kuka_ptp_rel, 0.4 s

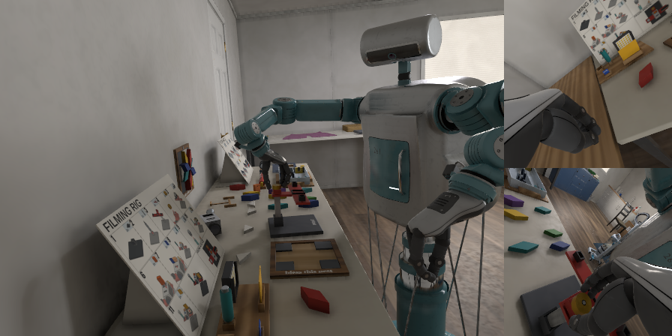R joints 105 22 -106 74 122 -107 -141, 462 -172 166, 2 0 -100, -98 -21 -2, 39, tips 15 20 125, 24 74 126, 6 74 125. L joints 53 105 -62 118 76 -36 26, 407 482 154, 0 0 -100, -100 -1 0, 0, tips 14 -44 124, 24 -51 125, 6 -53 125. Torso joints 291. Base. Camera 797 906 454, -22 -96 -19, -97 24 -8

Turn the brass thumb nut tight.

R: PTP_REL {A1 0.09, A2 -0.02, A3 0.09, A4 0.00, A5 0.07, A6 -0.12, A7 0.08}
R: GRIP(12.2)
R: SET_thumb({thumb_x 0.1, thumb_y 7.7, thumb_z 0.0})
R: SET_index({index_x 0.1, index_y -5.4, index_z 0.1})
R: SET_middle({middle_x 0.0, middle_y -8.8, middle_z 0.1})
